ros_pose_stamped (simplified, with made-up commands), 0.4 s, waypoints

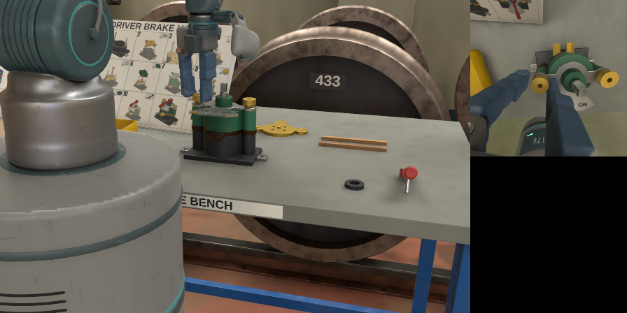R 467 -161 989, 0 -1 -100, -57 -82 1, 35. Camera -670 -273 1251, 94 3 -33, 4 -100 1
pose: {position: {x: 0.4675, y: -0.1615, z: 0.9889}, orientation: {x: 0.955, y: -0.297, z: 0.000, w: 0.003}}
gripper: {position: 0.0348}

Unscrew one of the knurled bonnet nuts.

pose: {position: {x: 0.4591, y: -0.1542, z: 0.9903}, orientation: {x: 0.809, y: -0.588, z: 0.000, w: -0.001}}
